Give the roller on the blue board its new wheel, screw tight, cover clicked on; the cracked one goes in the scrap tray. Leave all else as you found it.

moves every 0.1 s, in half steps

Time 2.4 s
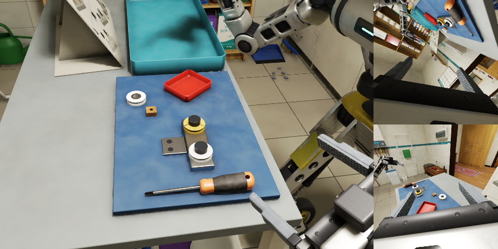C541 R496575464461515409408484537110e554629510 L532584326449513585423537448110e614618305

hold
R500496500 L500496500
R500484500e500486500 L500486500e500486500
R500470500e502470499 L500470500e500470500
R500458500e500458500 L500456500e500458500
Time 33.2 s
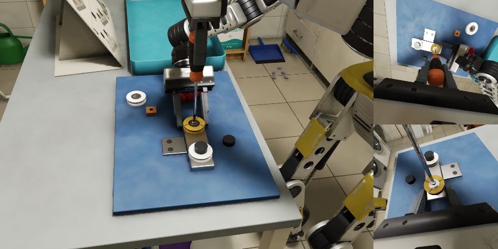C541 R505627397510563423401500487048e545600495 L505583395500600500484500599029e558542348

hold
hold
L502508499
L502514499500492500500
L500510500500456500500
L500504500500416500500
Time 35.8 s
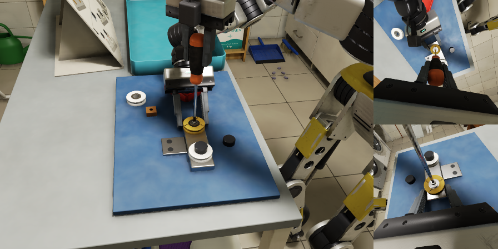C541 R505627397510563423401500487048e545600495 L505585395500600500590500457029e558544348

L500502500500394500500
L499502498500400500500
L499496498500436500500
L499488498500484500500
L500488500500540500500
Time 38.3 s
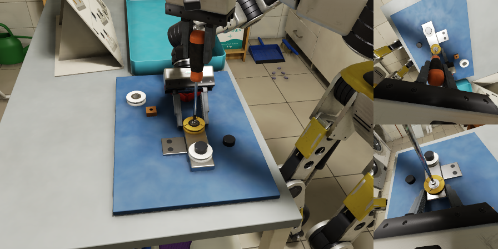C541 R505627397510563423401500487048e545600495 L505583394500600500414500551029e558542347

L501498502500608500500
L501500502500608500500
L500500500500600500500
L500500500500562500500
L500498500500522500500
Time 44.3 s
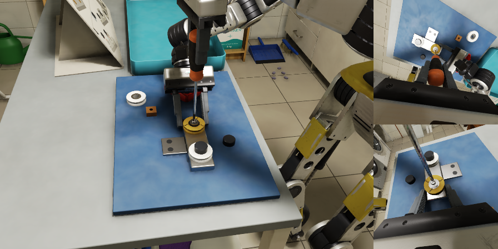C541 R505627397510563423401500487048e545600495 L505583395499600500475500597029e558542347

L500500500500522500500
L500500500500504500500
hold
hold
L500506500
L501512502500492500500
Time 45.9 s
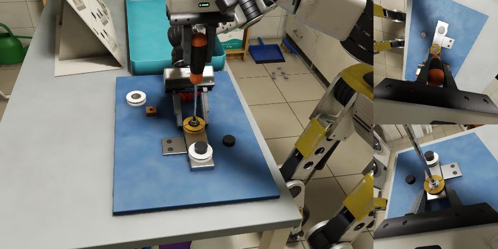C541 R505627397510563423401500487048e545600495 L505585394500600500402500480029e558543347

L500502500500392500500
L500502500500392500500
L501502502500394500500
L501502502500394500500
L501502502500392500500e496510505
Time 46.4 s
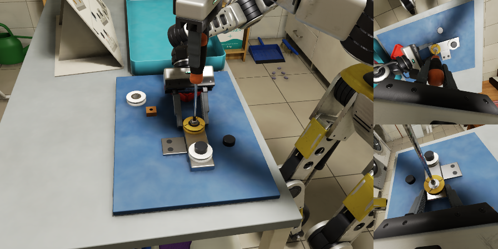C541 R505627397510563423401500487048e545600495 L505584394500600500473500404029e558543347

L500502500500392500500
L500502500500392500500
L500502500500392500500
L500502500500394500500
L500502500500394500500
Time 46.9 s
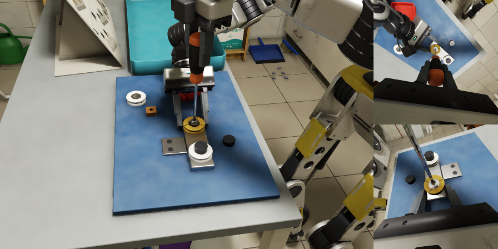C541 R505627397510563423401500487048e545600495 L505584395500600500566500425029e558545348

L498502501500392500500
L498502501500392500500
L500502500500392500500
L500502500500400500500
L500496500500438500500
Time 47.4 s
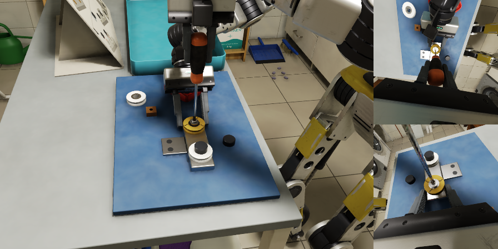C541 R505627397510563423401500487048e545600495 L505584395500600500599500513029e558545348

L500488500500484500500
L500488500500540500500
L500494500500584500500e502484499
L500500500500604500500
L499498498500606500500
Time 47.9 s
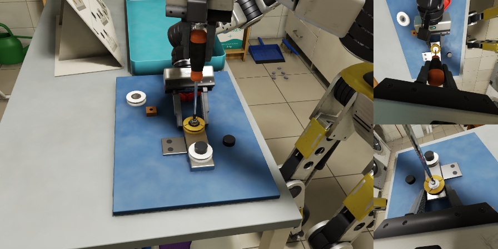C541 R505627397510563423401500487048e545600495 L505583395500600500596500472029e558543348

L500498500500606500500
L500500500500608500500
L500500500500608500500
L499500498500606500500
L499498498500606500500
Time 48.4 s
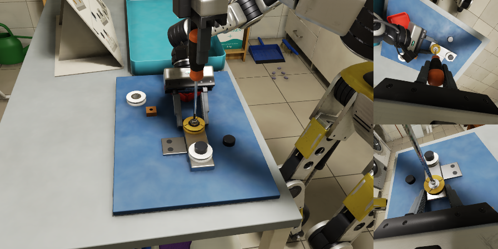C541 R505627397510563423401500487048e545600495 L505583395500600500529500404029e558542348

L500498500500608500500
L500500500500608500500
L500500500500606500500
L500500500500606500500
L500500500500608500500
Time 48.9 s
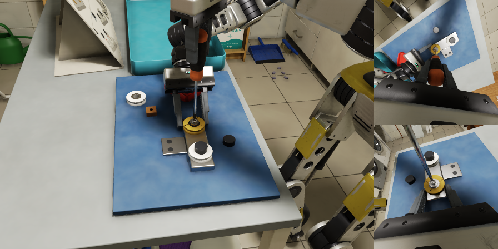C541 R505627397510563423401500487048e545600495 L505583394500600500435500424029e558542348

L500500500500608500500
L500498500500606500500
L500498500500606500500
L500500500500608500500
L500500500500608500500
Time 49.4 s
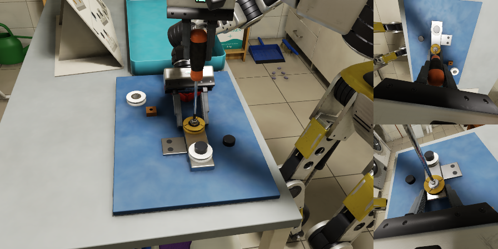C541 R505627397510563423401500487048e545600495 L505583394499600500401499514029e558542347

L500500500500608500500
L500500500500606500500
L500498500500606500500
L498498501499608498500
L498500501499600498500
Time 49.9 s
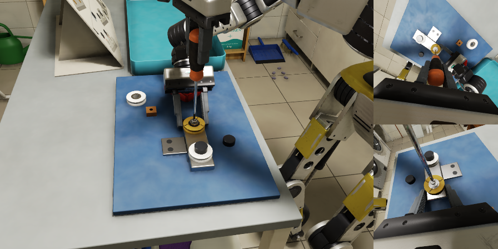C541 R505627397510563423401500487048e545600495 L505583394500600500458500591029e558541347

L501500502500562500500
L502500499500524500500
L500500500500504500500
hold
hold
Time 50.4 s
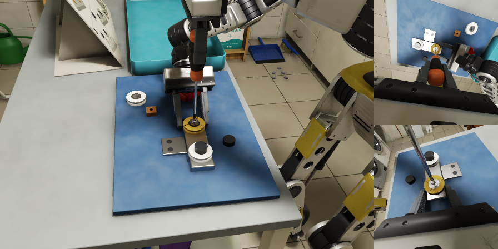C541 R505627397510563423401500487048e545600495 L505583395500600500485500599029e558541348

L500498500
L500500500
L501506502
L501514502500494500500
L500510500500456500500
L500506500500416500500
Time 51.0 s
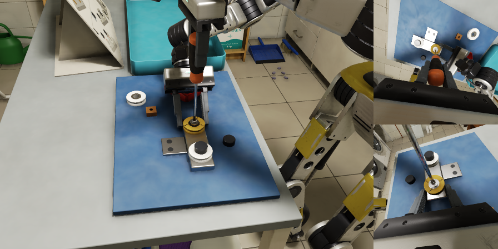C541 R505627397510563423401500487048e545600495 L505584395500600500463500593029e558542347

L500504500501396502500
L500504500501394502500
L499502498502392499500
L499502498502392499500
L500504500500392500500
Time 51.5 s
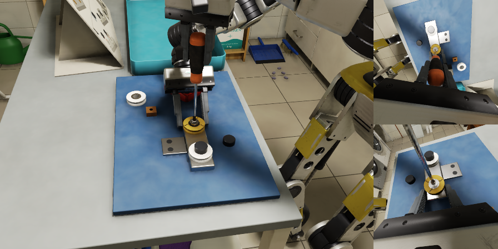C541 R505627397510563423401500487048e545600495 L505584394500600500402500520029e558542347

L501504502500394500500e498510501
L500504500500394500500
L500502500500392500500
L500502500500392500500
L500502500500392500500
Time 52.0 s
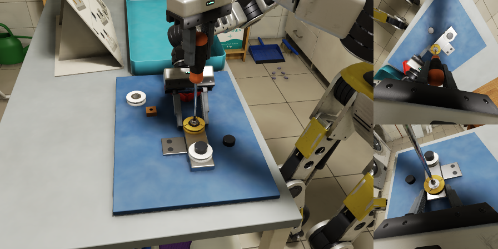C541 R505627397510563423401500487048e545600495 L505584395500600499430499429029e558543347

L500502500500392500500
L500504500500394500500
L500504500500394500500
L500502500500392500500
L500502500500392500500
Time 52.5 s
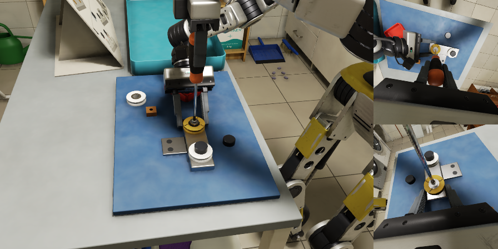C541 R505627397510563423401500487048e545600495 L505584395500600499512499401029e558543348

L500502500500392500500
L500502500500392500500
L500504500500394500500
L500502500500394500500
L500502500500392500500
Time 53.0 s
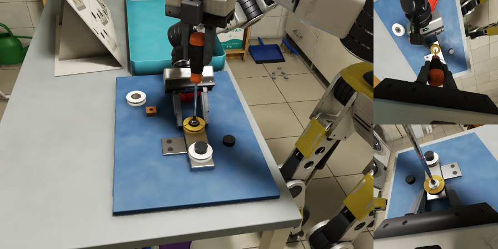C541 R505627397510563423401500487048e545600495 L505584395500600500594500466029e558543348

L500504500500392500500
L500502500500400500500
L499496498500438500500
L499488498500484500500
L500488500500540500500
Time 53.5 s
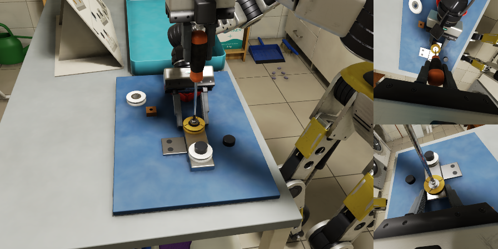C541 R505627397510563423401500487048e545600495 L505583394500600500598500517029e558542348

L501494502500584500500
L500500500500604500500
L500500500500606500500
L500500500500606500500
L498498501500606500500
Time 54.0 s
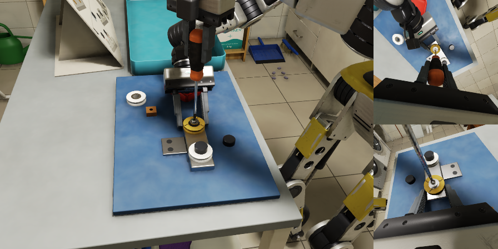C541 R505627397510563423401500487048e545600495 L505583395501600500571499430029e558542348

L500498500500608500500
L500500500500608500500
L500500500500606500500
L500498500500606500500
L500498500500608500500
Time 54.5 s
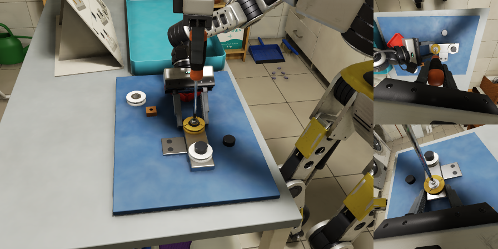C541 R505627397510563423401500487048e545600495 L505583395500600499479499402029e558541348

L500500500500608500500
L500500500500606500500
L500500500500606500500
L500500500502608499500
L500500500502608499500e498508501
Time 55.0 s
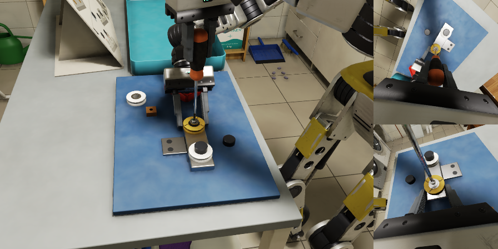C541 R505627397510563423401500487048e545600495 L505583395500600500410499456029e558541348

L499498498500606500500
L500500500500606500500
L500500500500608500500
L500500500500608500500
L500500500500606500500
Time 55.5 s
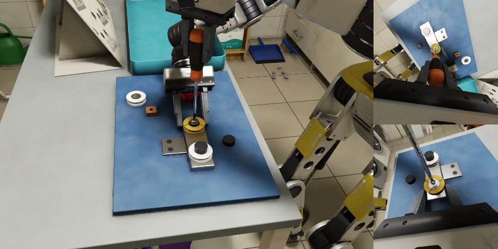C541 R505627397510563423401500487048e545600495 L505583395500600500420500559029e558542347

L500500500500606500500
L500500500500608500500
L500498500500600500500
L500498500500562500500
L500500500500524500500
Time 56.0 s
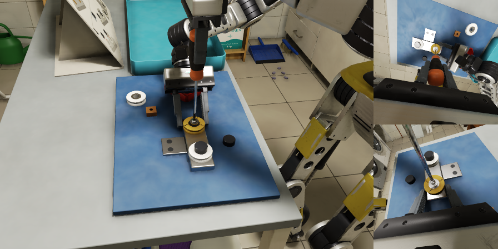C541 R505627397510563423401500487048e545600495 L505583395500600501484499599029e558542347

L500500500
hold
L500500500
L500506500
L500514500500492500500
L502510499498458501500
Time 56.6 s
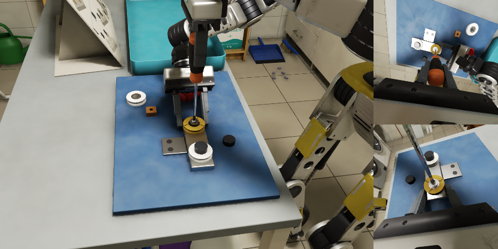C541 R505627397510563423401500487048e545600495 L505584395500600500479500598029e558542347

L500504500500422500500
L500504500500404500500
L500504500500400500500
L500504500500398500500
L500504500500398500500
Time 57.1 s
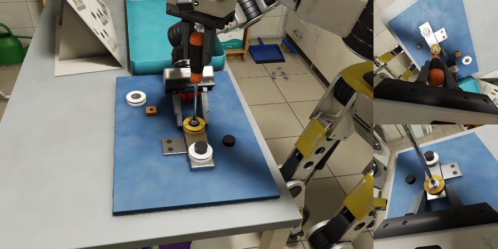C541 R505627397510563423401500487048e545600495 L505584395499600500411499545029e558542347

L500504500500398500500
L500504500500400500500
L500504500500400500500
L500504500500398500500e496508505
L500504500500398500500
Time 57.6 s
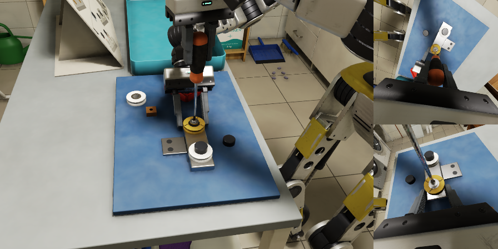C541 R505627397510563423401500487048e545600495 L505584395500600499411499454029e558543347

L500504500500398500500
L500504500500400500500
L500504500500400500500
L500504500500398500500
L500504500500398500500
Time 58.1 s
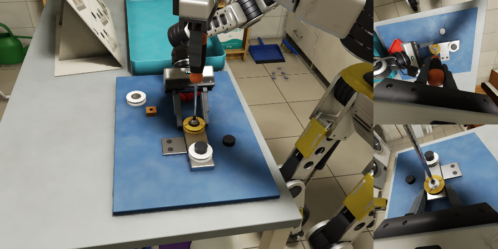C541 R505627397510563423401500487048e545600495 L505584394500600500485499401029e558543348

L500504500500398500500
L500504500500398500500
L500504500502400499500
L500504500502406499500
L500504500500440500500
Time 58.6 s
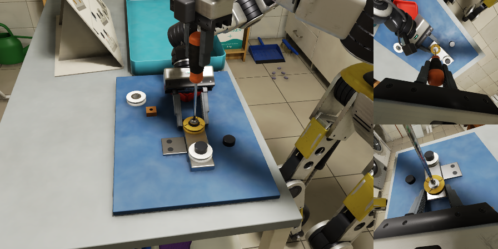C541 R505627397510563423401500487048e545600495 L505584394500600500567500426029e558543347

hold
hold
hold
R500500500500500500516
hold
hold
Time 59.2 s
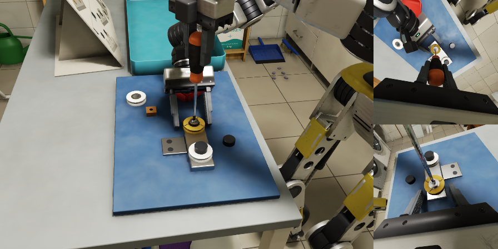C541 R505627397511563423401500487064e545600495 L505584395500600500569500428029e558543347

hold
R500490500 L500494500
R500474500 L499480498
R500464500498504501500 L508464486
R500464500498512501500 L523454460500500500500e519464458
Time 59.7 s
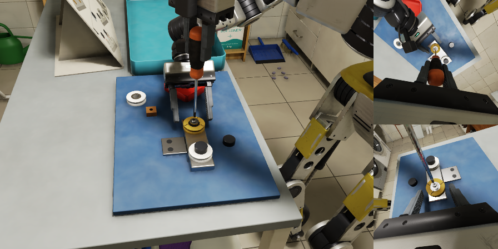C541 R505623397509563423401500488064e544599495 L506580393500600500569500428029e558541347

R502470499498522501500e511504514 L536456436e532454434
R503474498497530499500 L545466421e543464420
R503478498497534499500 L549480416e550470418
R502480499496534500500 L548488417e554478423
R502480499496534500481 L539494429
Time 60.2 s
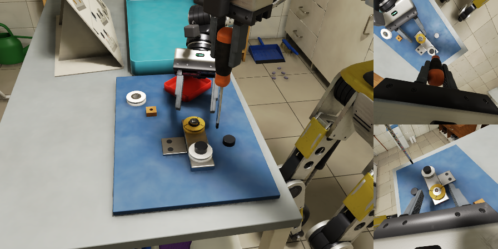C541 R505616397488561421401500514064e548601500 L517573373500600500569500428029e570532326

R502482499496532500500 L528496450
R502486499496526500500 L517498471
R502490499497518499500
R500494500500512500500
hold
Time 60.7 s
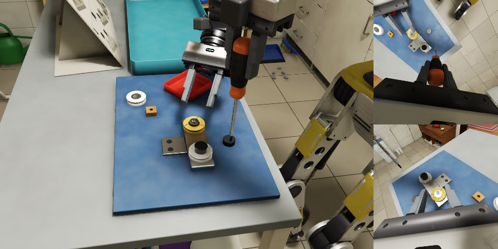C541 R506612397471559424406500535045e552604499 L521572366500600500569500428029e574532320

hold
hold
R499510494500500500471
R497520488
R495528484
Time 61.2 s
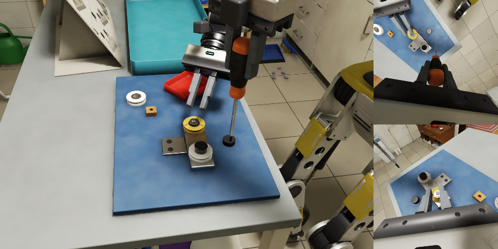C541 R505614395471559424407500536016e552605498 L521572366500600500569500428029e574532320

R496530486
R496526490
R498518497
R499510498
hold
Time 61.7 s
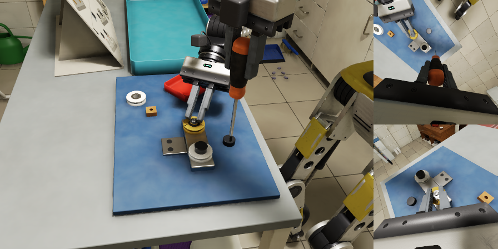C541 R504619393471558424407500536016e553606496 L521572366500600500569500428029e574532320

hold
R501504502500500500484
hold
hold
hold
R501502502
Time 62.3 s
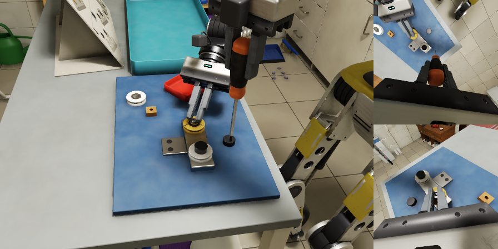C541 R505619393471558424407500536009e553606496 L521572366500600500569500428029e574532320

R501492502
R500484500
R500484500
hold
hold
hold
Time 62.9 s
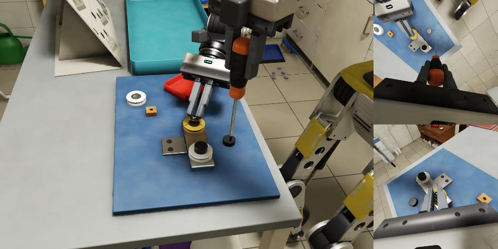C541 R505617393471558424407500536009e552606496 L521572366500600500569500428029e574532320

R486496516500504500500
R469492530500508500500
R449492550500516500500
R433496567500522500500
R428506574500522500500
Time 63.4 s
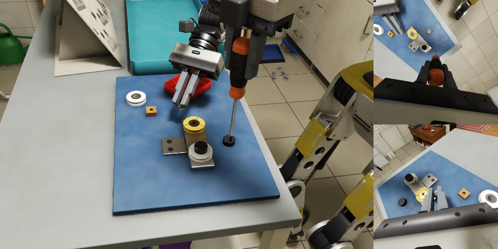C541 R495616403463559428411500546009e553603502 L521572366500600500569500428029e574532320

R431514571500522500500
R446518554500518500500
R464514536500512500500
R483508518
hold
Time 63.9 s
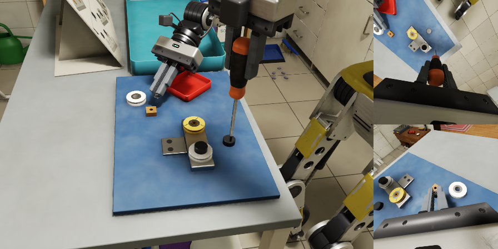C541 R483619416454558433418500557009e554601507 L521572366500600500569500428029e574532320

hold
hold
hold
R494504487
R488508472
R485510464
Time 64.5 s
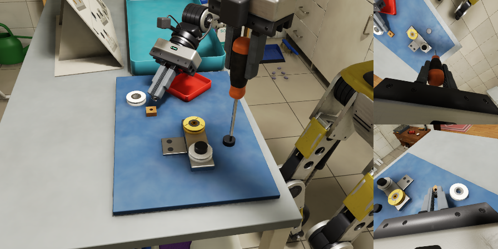C541 R481620414454558433418500557009e553602504 L521572366500600500569500428029e574532320

R487510468
R491512482
R497514495
R500514500
R501514502
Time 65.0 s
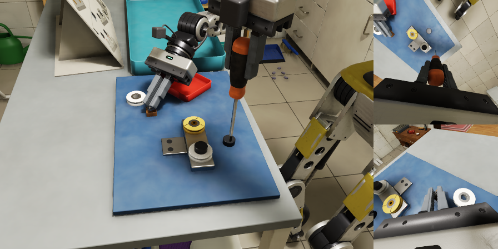C541 R479623409454558433418500557009e552604499 L521572366500600500569500428029e574532320

hold
R500504500
R500502500
hold
R500502500500500500513
hold
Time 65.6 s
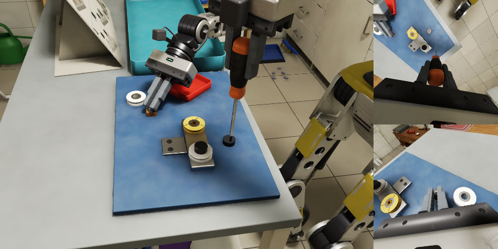C541 R479624409454558433418500557009e552604499 L521572366500600500569500428029e574532320

hold
hold
R500496500
R500488500
R503480498
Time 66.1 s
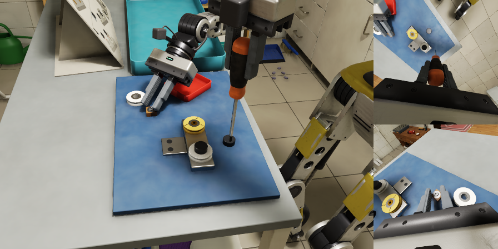C541 R479623409454558433418500557022e552604500 L521572366500600500569500428029e574532320

R518470491503496498500
R536464483505490497540
R560466472510484496540
R580474463511480495520
R585484460510478494500
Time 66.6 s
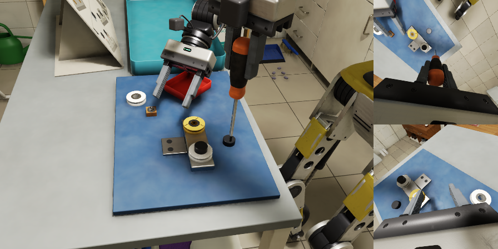C541 R494615402464564432411499546064e549602499 L521572366500600500569500428029e574532320

R580492463510478494500
R562500471509482495500
R542504481505488497500
R520502490
hold
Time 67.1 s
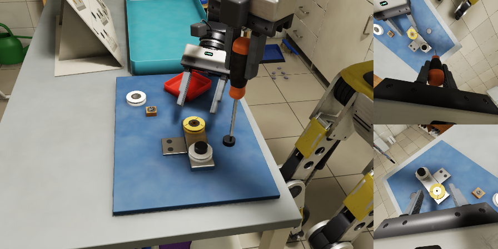C541 R506615396474569432407500536064e548603495 L521572366500600500569500428029e574532320

R500500500
hold
R500502500
R497510495
R495520489
R495528484
R495530484
